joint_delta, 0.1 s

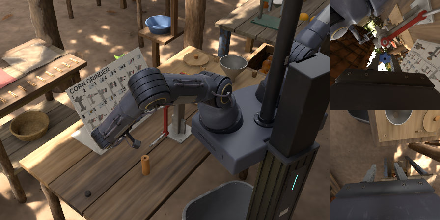R joints 78 40 94 85 120 -100 -100, 409 -441 1151, 0 0 -100, 94 33 0, 52. L joints 111 42 44 105 17 92 86, 212 372 1036, 35 -93 -9, 56 29 -78, 30. Torso joints 597. Base. Camera -682 829 1856, 66 -39 -64, -52 -86 -1

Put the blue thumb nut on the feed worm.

L499541464485476526531470 B500500500
